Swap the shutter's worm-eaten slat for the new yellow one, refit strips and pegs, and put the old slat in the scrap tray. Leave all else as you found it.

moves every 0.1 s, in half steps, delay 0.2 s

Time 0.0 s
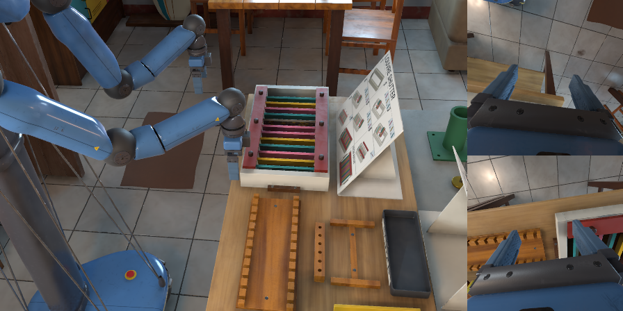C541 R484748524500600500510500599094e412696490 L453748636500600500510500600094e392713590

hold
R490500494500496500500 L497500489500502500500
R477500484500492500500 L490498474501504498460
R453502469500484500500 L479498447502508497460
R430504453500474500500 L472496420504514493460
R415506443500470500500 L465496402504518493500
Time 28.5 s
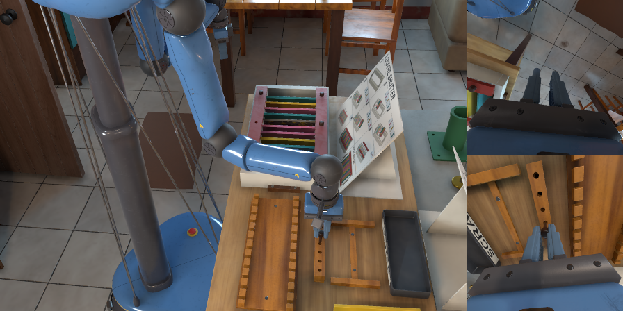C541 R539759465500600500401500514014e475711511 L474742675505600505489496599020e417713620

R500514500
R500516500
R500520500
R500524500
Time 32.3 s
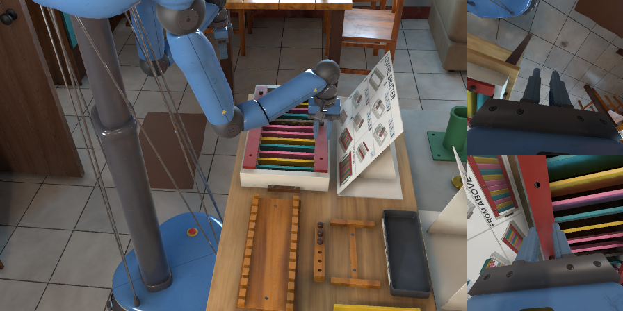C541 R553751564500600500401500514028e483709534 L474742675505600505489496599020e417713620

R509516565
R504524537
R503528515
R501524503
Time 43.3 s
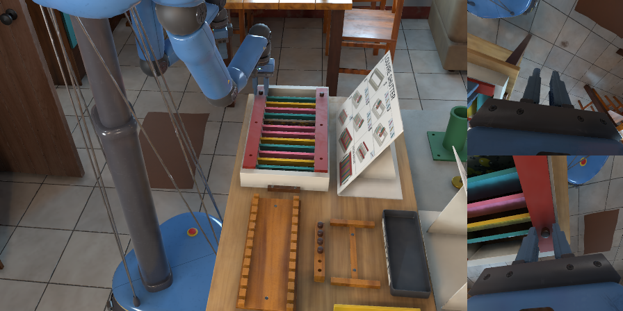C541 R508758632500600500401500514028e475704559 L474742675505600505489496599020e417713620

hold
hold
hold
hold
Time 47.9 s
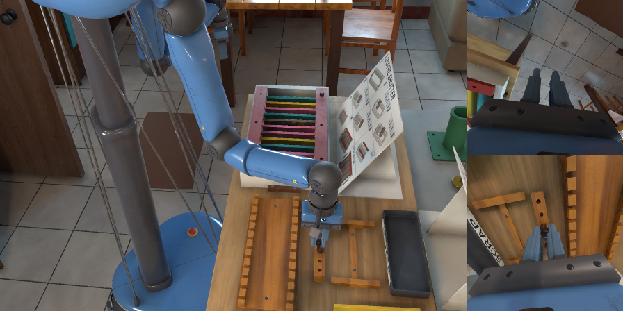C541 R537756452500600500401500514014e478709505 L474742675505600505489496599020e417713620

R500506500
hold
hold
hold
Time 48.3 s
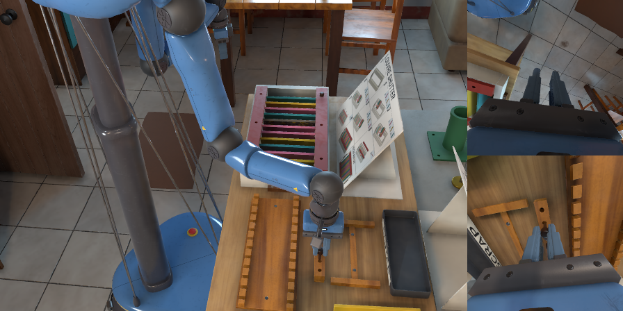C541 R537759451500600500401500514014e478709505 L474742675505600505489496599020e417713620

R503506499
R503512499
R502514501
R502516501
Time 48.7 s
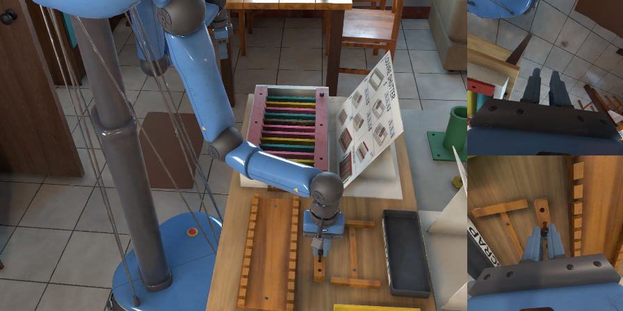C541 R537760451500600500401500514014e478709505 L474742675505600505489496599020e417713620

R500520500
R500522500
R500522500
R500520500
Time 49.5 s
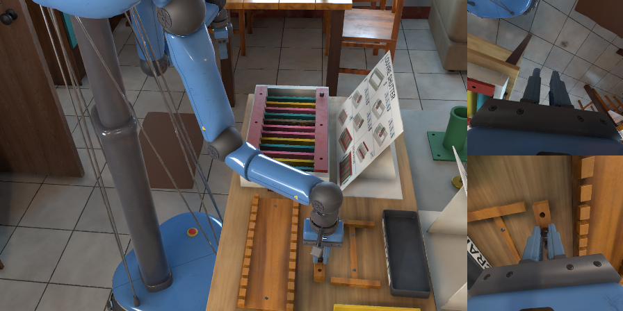C541 R537767451500600500401500514014e478709505 L474742675505600505489496599020e417713620

R500500500500500500514
hold
hold
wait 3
R500496500
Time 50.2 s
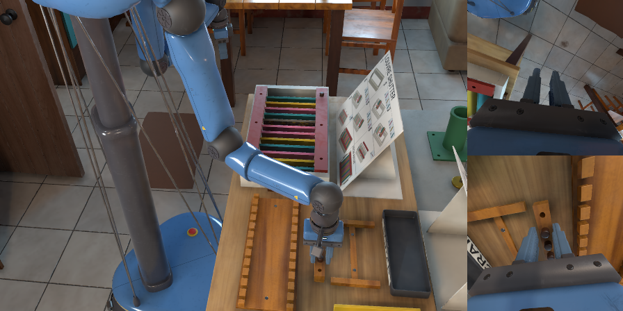C541 R537767451500600500401500514028e478709505 L474742675505600505489496599020e417713620

R499480502
R501464507
R505454540
R509452574
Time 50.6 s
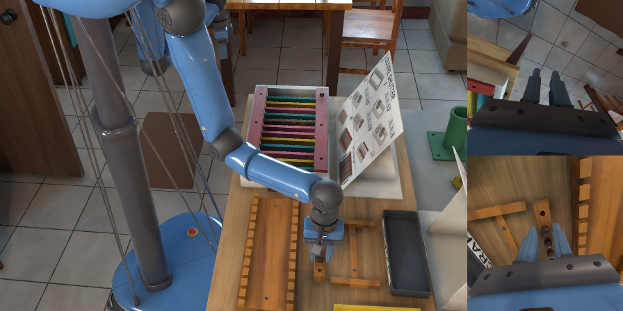C541 R537763452500600500401500514028e478710505 L474742675505600505489496599020e417713620

R512460596
R513468606
R512476608
R515484607
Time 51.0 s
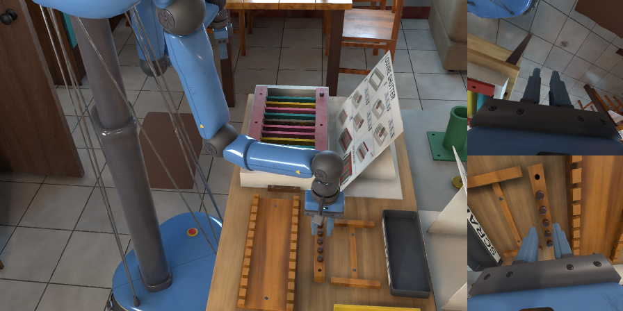C541 R540754471500600499401500514028e474712513 L474742675505600505489496599020e417713620

R515490607
R514492609
R515496612
R515500612
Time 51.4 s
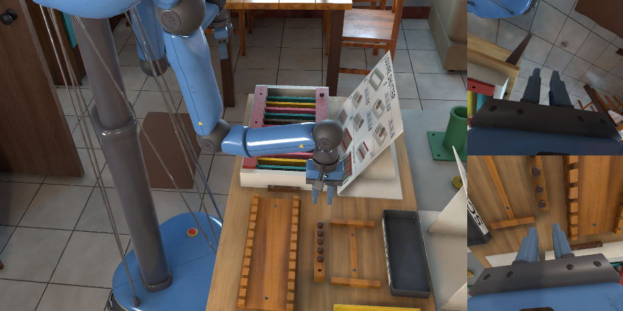C541 R544751495500600499401500514028e470713519 L474742675505600505489496599020e417713620

R515500612
R515498612
R516500610
R516500610
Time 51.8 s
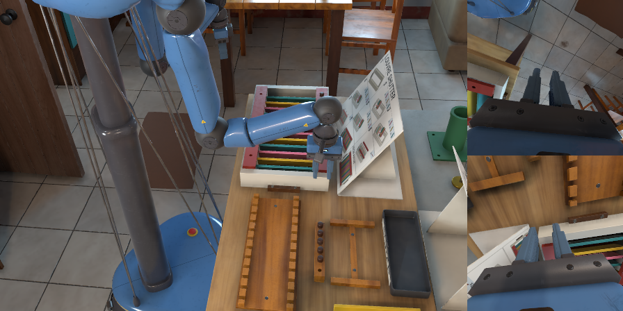C541 R547751519500600499401500514028e470713522 L474742675505600505489496599020e417713620

R516500610
R516500610
R515500612
R515500612
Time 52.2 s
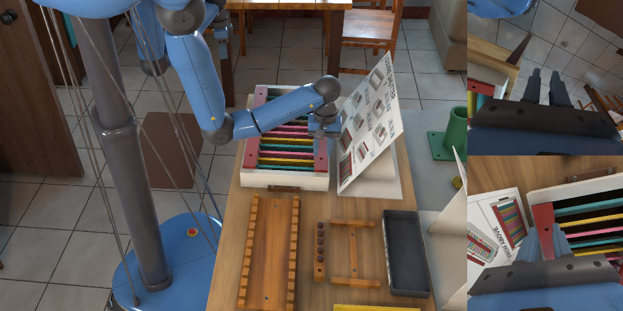C541 R551751543500600499401500514028e475712526 L474742675505600505489496599020e417713620

R515500612
R517498613
R516498610
R516500610
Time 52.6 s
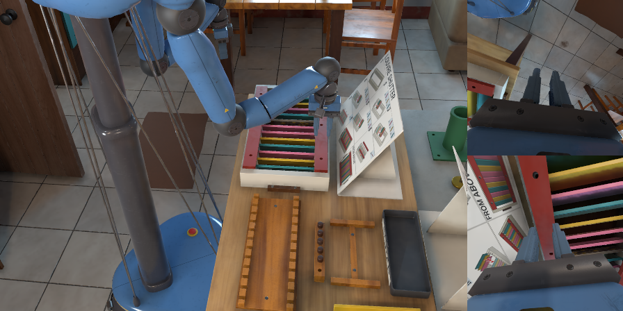C541 R554751568500600499401500514028e483709535 L474742675505600505489496599020e417713620

R515500612
R515498612
R515498612
R515498612
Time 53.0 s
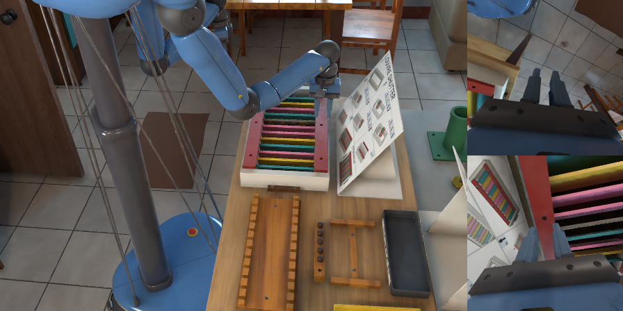C541 R558751592500600499401500514028e493703547 L474742675505600505489496599020e417713620

R516498610
R516500606
R512510585
R508520559
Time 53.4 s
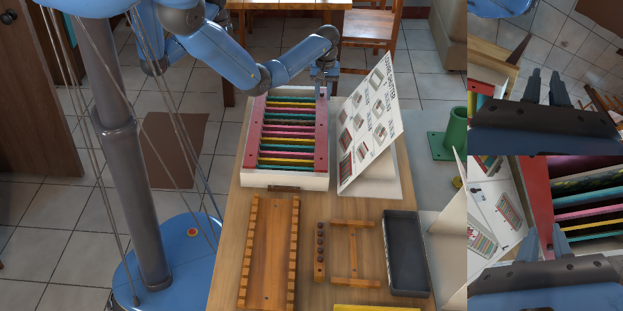C541 R561751616500600499401500514028e502692562 L474742675505600505489496599020e417713620

R505526532
R500526512
R500518500
hold
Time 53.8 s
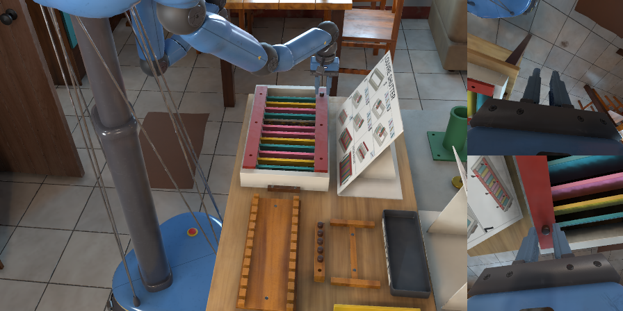C541 R562757624500600499401500514028e506685569 L474742675505600505489496599020e417713620

hold
hold
R499502502
R497504501501502498472
hold
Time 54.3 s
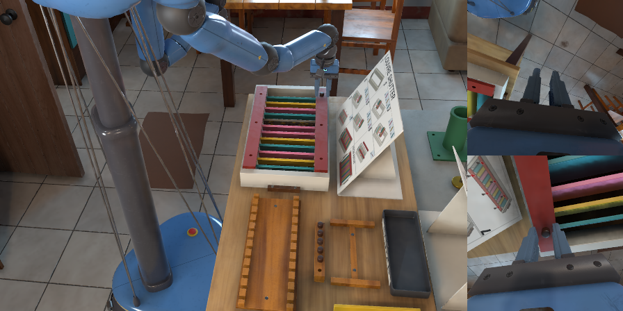C541 R562758624500600500401500514028e506685569 L474742675505600505489496599020e417713620

R498500499500500500500
hold
hold
hold
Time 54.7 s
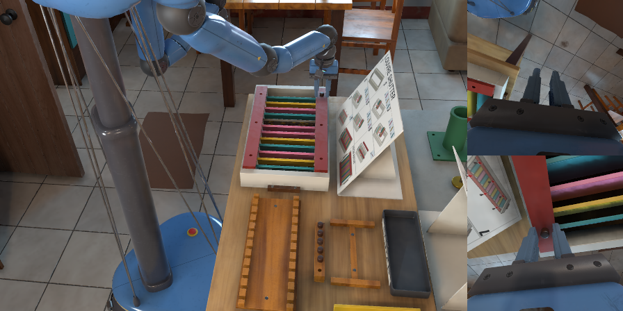C541 R562758624500600500401500515018e505685569 L474742675505600505489496599020e417713620

hold
R500494500
R500488500
R500476500
R500464500
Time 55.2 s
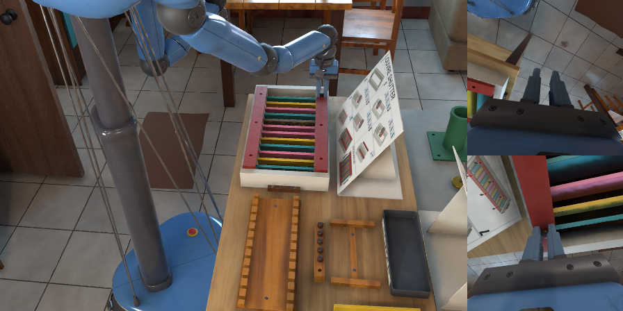C541 R562758624500600500401500515014e505686569 L474742675505600505489496599020e417713620

R500456500
R498456495
R494472467
R491486435
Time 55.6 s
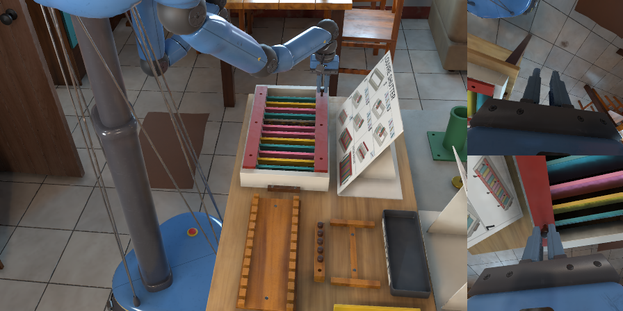C541 R562751624501600500401500515014e505687568 L474742675505600505489496599020e417713620

R488496411
R486500395
R482502389
R481502391
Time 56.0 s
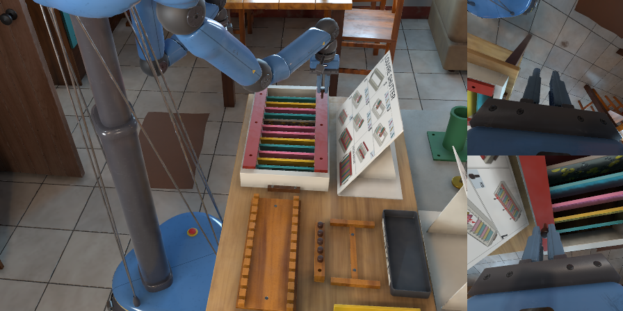C541 R560747609501600501401501515014e498698555 L474742675505600505489496599020e417713620

R483502392
R485502393
R485502393
R486502391
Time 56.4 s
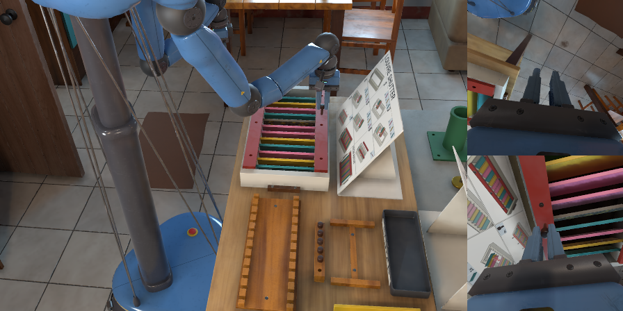C541 R556747585501600501401501515014e489706541 L474742675505600505489496599020e417713620

R484502390
R483502392
R485502393
R485502393
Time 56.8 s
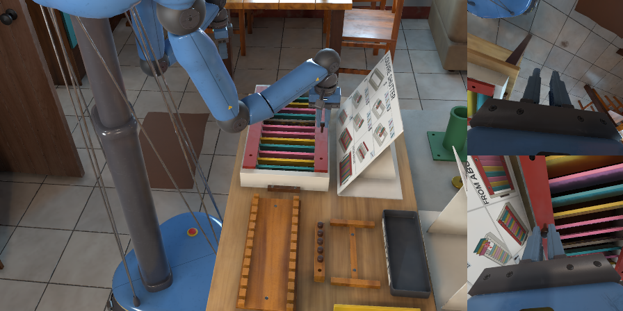C541 R553748562500600501401500515014e480710531 L474742675505600505489496599020e417713620

R485500393
R485500393
R485502393
R485502393
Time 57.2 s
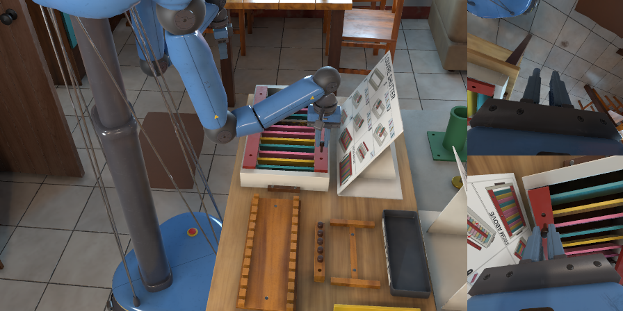C541 R549748538500600501401500515014e473712525 L474742675505600505489496599020e417713620

R485500393
R485500393
R486502391
R488502392
